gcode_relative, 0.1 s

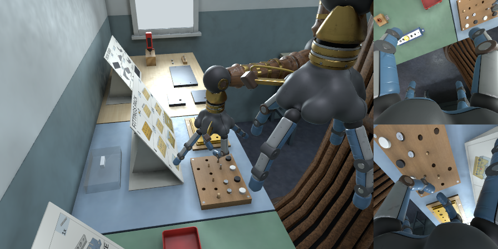R 504 -131 83, -1 -1 -100, 20 -98 1, 13, tips 0 -16 163, 146 0 158, 0 16 163, -146 0 158. L 491 240 362, 0 -1 -100, 26 -97 0, 195, tips 0 110 179, 110 0 179, 0 -110 179, -110 0 179. Base. Camera 785 516 672, -23 -80 -56, -96 28 -2

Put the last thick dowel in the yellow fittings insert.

T1 G91 G1 X3.4 Y15.3 Z0.5 A0.0 B0.0 C0.0 S12.8
